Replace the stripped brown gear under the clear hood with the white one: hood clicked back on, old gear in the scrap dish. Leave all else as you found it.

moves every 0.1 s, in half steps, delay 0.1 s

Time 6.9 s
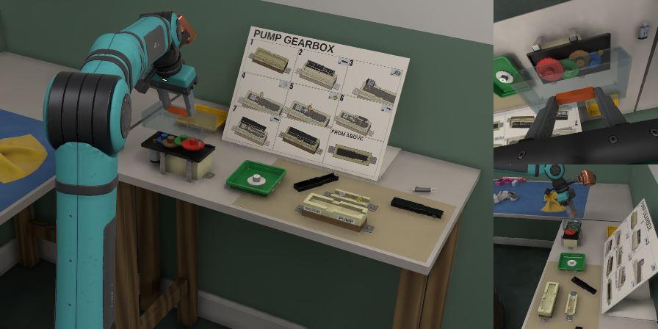C530 R468704688516593532411500545055

R577500581
R586534590
R577570581
R564596566
R540610542
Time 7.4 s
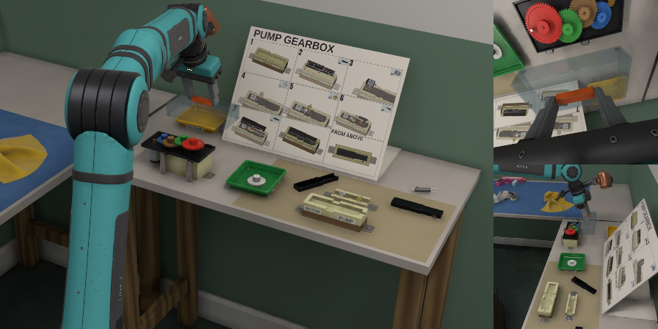C530 R482711704516594531411500545055

R523608522
R510588507
R503562500
R500534497
hold
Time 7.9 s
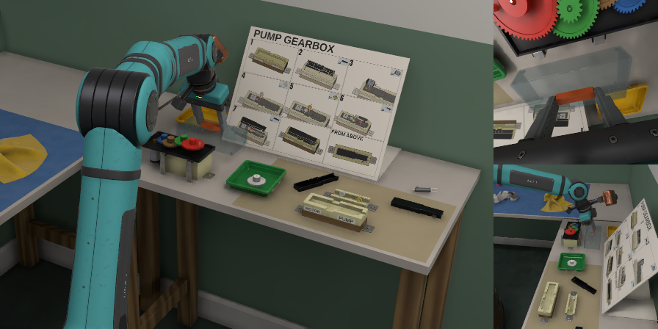C530 R485728707516593532411500545055

R500502497
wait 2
R500504497
R500512497
R500518497
R500520497
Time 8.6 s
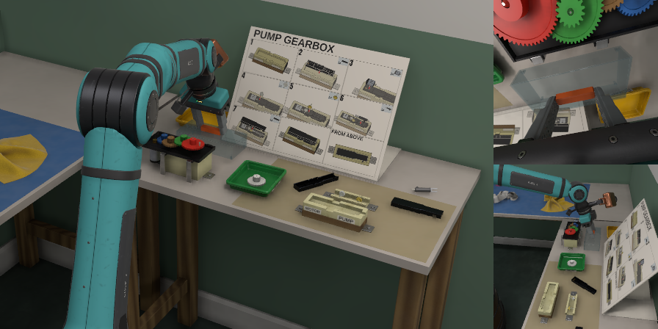C530 R485730707516593532411500545055

R500514497
hold
hold
hold
hold
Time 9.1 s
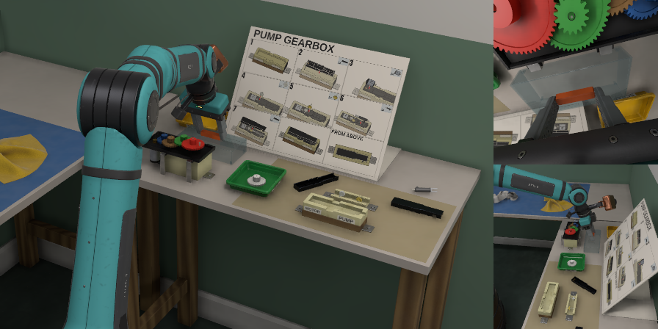C530 R485733707516593532411500545055

R501496499500500500515
hold
hold
R500498497
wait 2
R500496497
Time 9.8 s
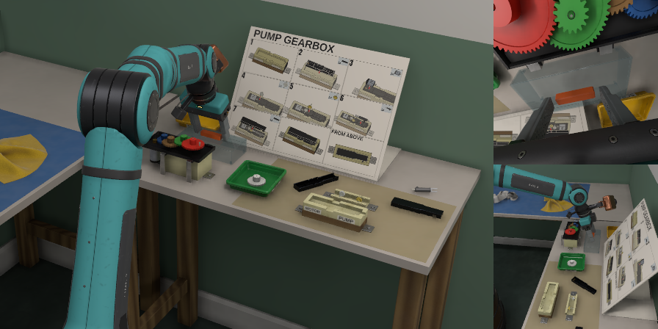C530 R485733707516593532411500545070

R500494497
R500486497
R500472497
R499450493
R498432487
R494430480500496500500
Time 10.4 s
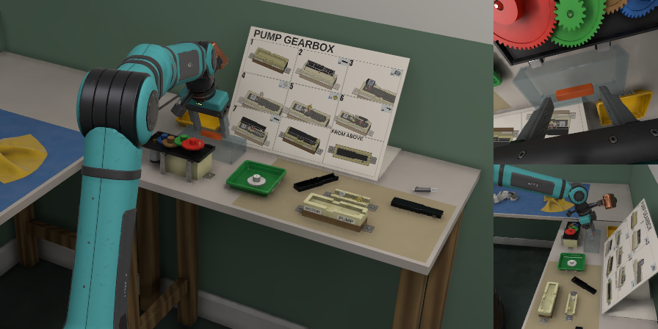C530 R485729707516594531411500545070

R493440473500492500492
R490458473500482500500
R488470472500472500488
R487476468500462500500
R484478459500454500493
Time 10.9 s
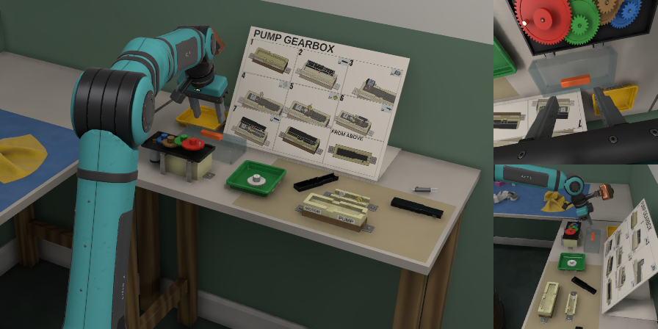C530 R483719702513593533407501536054

R482476449501450501500
R480476444501450501492
R480478441501450501500
R478478439500450500492
R478480442500450500500
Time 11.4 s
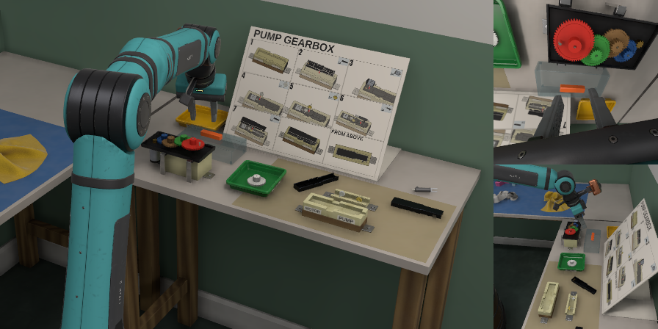C530 R480716693502593536400500504031

R480482446499450501494
R483488458499454501500
R487496465499460501500
R488510466500470500500
R490526465
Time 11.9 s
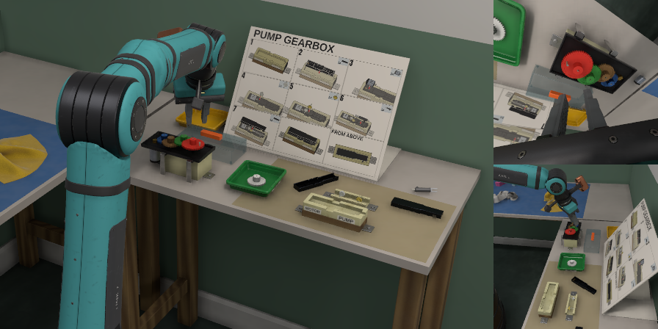C530 R476714684491593534404500473025

R493538470500490500500
R494546480
R498542490
R499536496
R499520496
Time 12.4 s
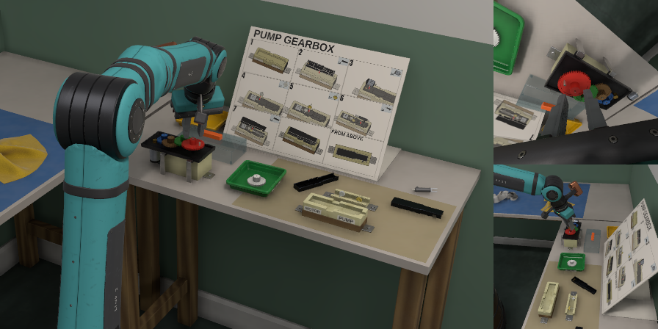C530 R475721680489593534406501467025

R500510497
hold
hold
hold
hold
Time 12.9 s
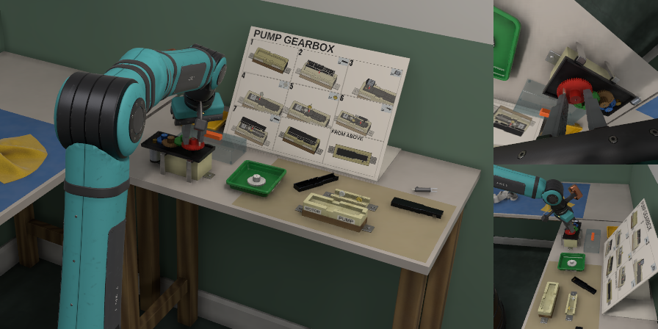C530 R475724680489593534406500467025

R500496497500500500475
hold
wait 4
R500486497
R500470497
R500446500
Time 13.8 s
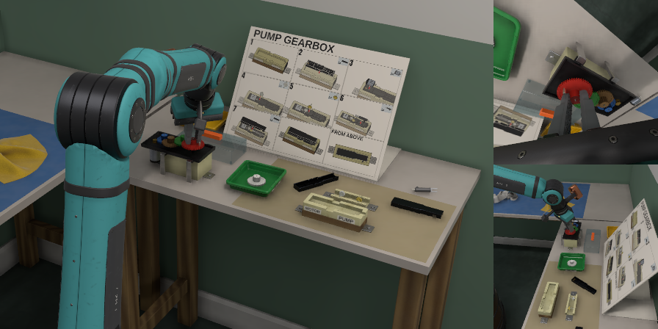C530 R475723680489594533406500467014

R499426504
R492422517
R485430533501504501500
R483452540501512501500
R482474544500524500500
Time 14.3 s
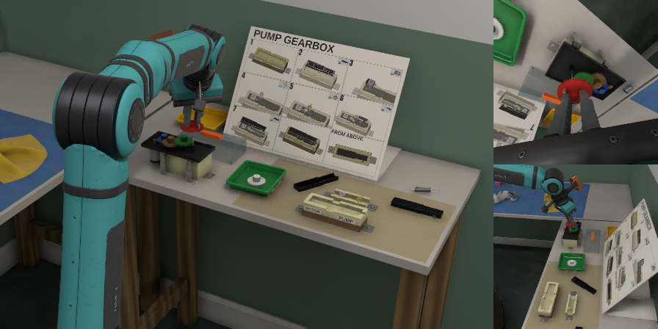C530 R474712682489594534406501467014

R478498554500536500500
R470514574500544500500
R463528592500548500500
R457532607501550499500
R455538609501552499500
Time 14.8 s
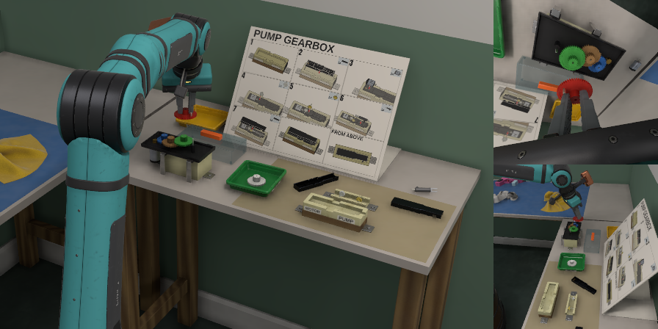C530 R469711694496594535401500489014

R455538607501552499500
R461538591503552500500
R470538574503548500500
R475546560503536500500
R478560551501524499500
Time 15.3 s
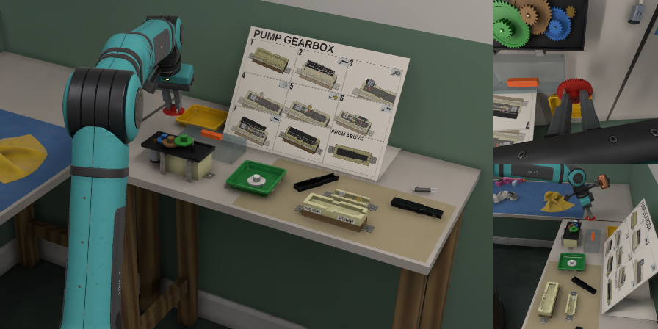C530 R460720715509594534404500527014

R481580543
R485592533
R492582517500502500500
R497560506
R500532500
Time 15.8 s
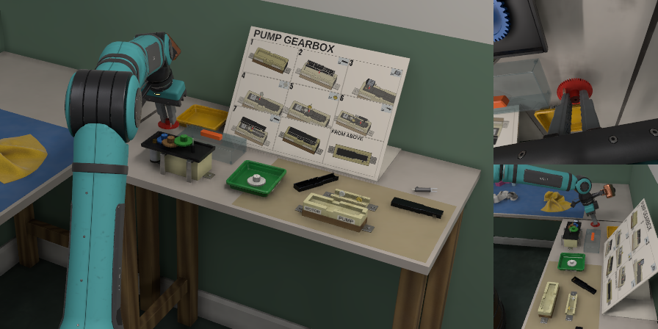C530 R457736723513594533406501534014

R500514497
hold
hold
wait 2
R501504499
R501512499
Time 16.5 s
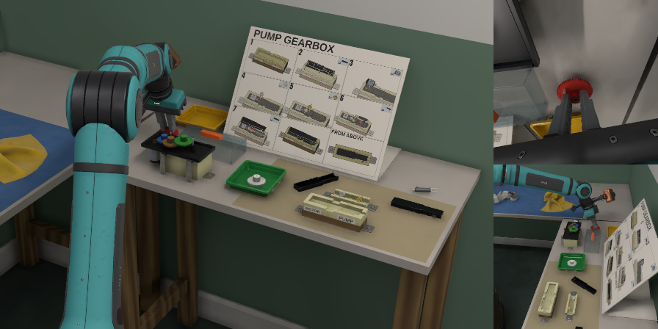C530 R457739723513594533406501534014

R501518499
R500520497
hold
hold
hold
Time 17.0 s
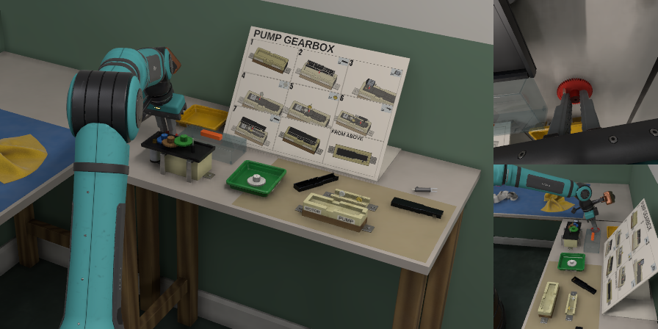C530 R457742723513594533406501534014

R501498499500500500513
hold
R501498499
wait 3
R500486497
R500472497
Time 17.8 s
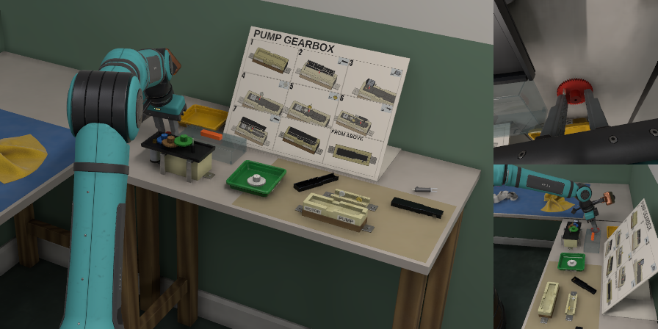C530 R457743723513594533406501534027

R500448494
R501426490
R505414477
R512412462501504501500
R521420445501512501500
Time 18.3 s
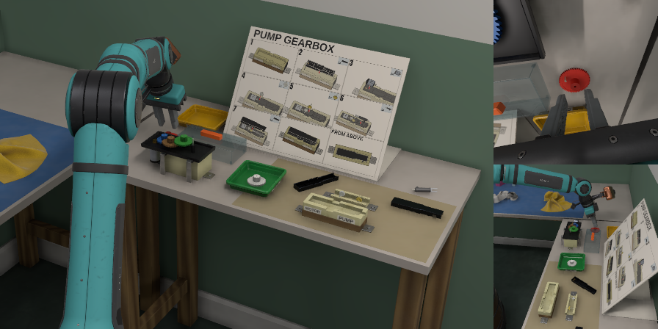C530 R457734722513594533406501534027

R526426428501524501497
R531432408500530500500
R537434391500534500500
R538436381501536499500
R538442381500536500500
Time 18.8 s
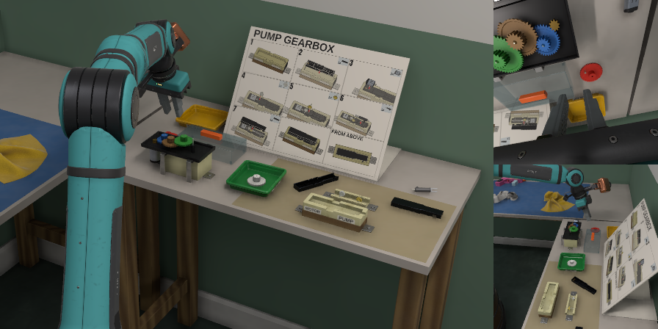C530 R463718706517593531413499549024

R531458399499532499500
R527478423499526499500
R521512442499518499500
R516542455
R511558466
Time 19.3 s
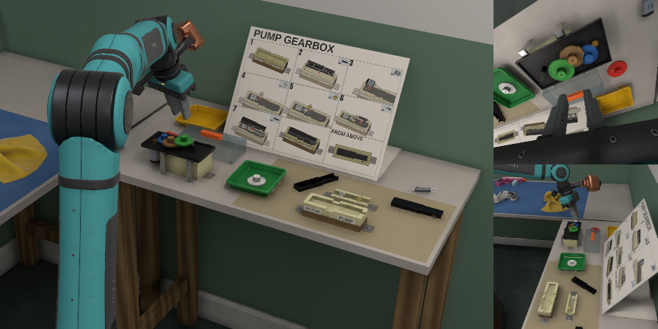C530 R469713689523593528424500565024

R505560480
R501548490
R501536496
R500522497
hold
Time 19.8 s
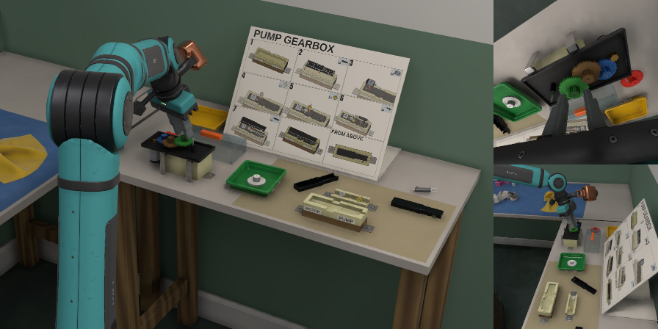C530 R470724686523593527424500565024

hold
hold
hold
R501496499500500500476
hold
hold
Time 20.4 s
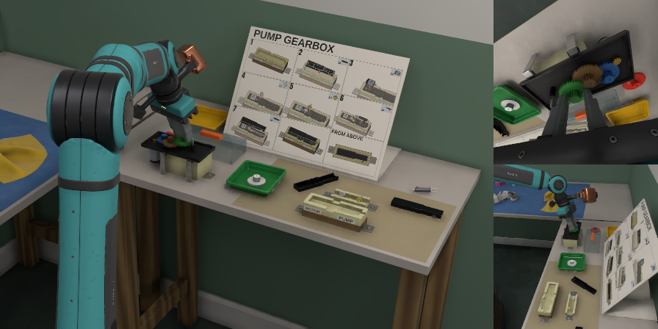C530 R469725686523593527424500565020

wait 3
R500486497
R500474497
R499450499
R497432500
R490420510
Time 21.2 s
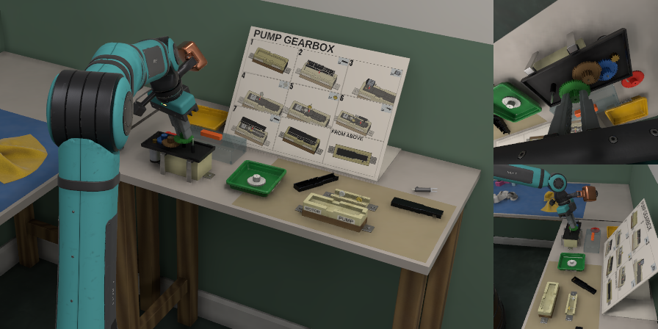C530 R470722686524593527424500565013

R482420519500498500500
R476438527500492500500
R475464529500482500500
R469488534501472501500
R461502543501462501500
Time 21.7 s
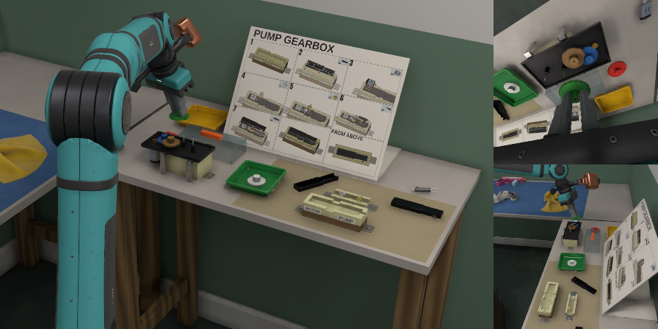C530 R466709690522593528421500561013

R448516556501456501500
R439524569500452500500
R432530576500450500500
R430534577500448500500
R433536571501448501500
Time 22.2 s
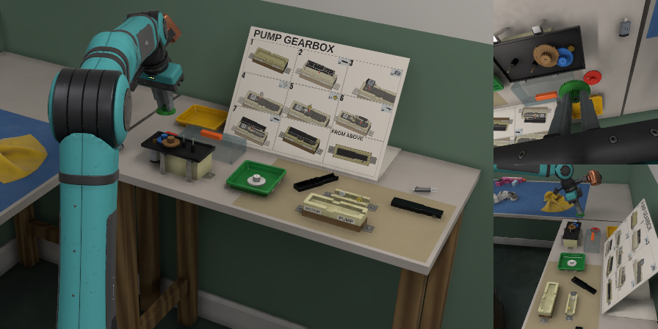C530 R455713703513594533406501535013

R440536561501450501500
R452532549501454501500
R462532539501460501500
R468542533501472501500
R469560531
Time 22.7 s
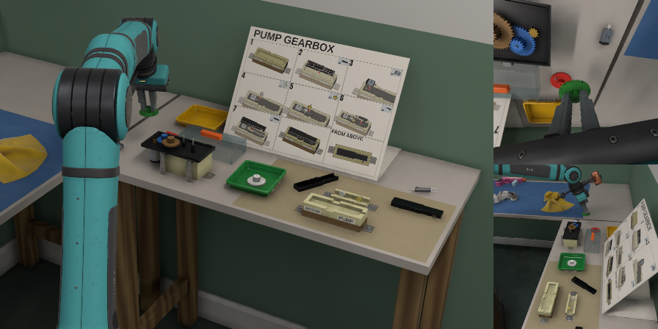C530 R445720713503593535400501506013

R475578529
R482586521
R490576510
R494556503
hold
